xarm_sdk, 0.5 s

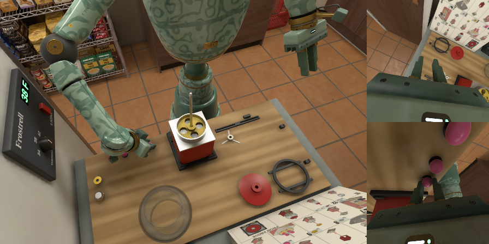R 357 -333 31, -25 44 -86, -87 -49 0, 23. L 452 167 321, 55 13 -82, 22 -97 0, 24. Base. Camera 787 -321 792, -53 16 -84, 34 94 -4
right.set_servo_cartesian([357.1, -332.6, 31.3, 179.8, 30.3, -60.6])
right.set_gripper_position(177)
left.set_servo_cartesian([451.7, 167.1, 320.8, -179.7, -34.5, 12.8])
left.set_gripper_position(184)
base.move(0.0, 0.0, 0.0)

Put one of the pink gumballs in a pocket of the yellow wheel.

right.set_servo_cartesian([368.5, -324.6, 83.2, 180.0, 30.3, -55.5])
right.set_gripper_position(146)
left.set_servo_cartesian([451.9, 167.3, 320.6, -179.7, -34.5, 12.8])
